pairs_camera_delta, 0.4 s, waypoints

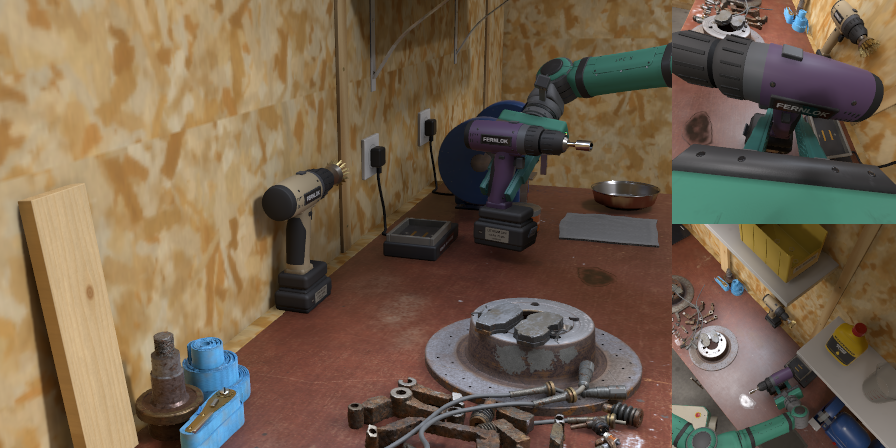R 295 -63 1398, -51 79 -35, -79 -27 55, 38. Camera 1375, -3 -96 -28

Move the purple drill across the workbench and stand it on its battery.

position x=-14 y=+28 z=-104 rotation rx=-0.6 ry=+0.1 rz=-0.3 grip=-11
